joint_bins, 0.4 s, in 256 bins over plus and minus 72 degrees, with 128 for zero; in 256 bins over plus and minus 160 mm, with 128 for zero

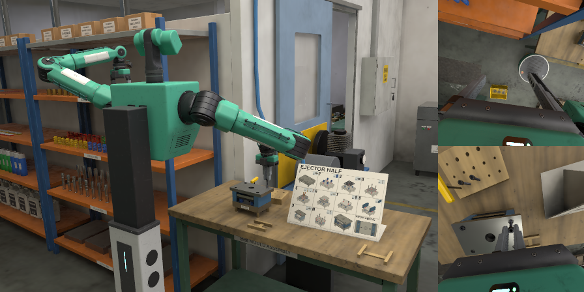R joints 54 43 -71 96 -117 86 53, 577 -237 188, 1 -1 -100, -5 -100 1, 12. L joints 42 122 -18 120 125 -100 17, 301 504 643, 0 0 -100, 0 -100 0, 110. Torso joints 866. Base. Camera -1069 -1122 773, 79 57 -22, 58 -82 -4

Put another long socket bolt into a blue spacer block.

127 128 127 127 127 126 128 0 128 128 128 128 128 128 128 255 128 128 128 128
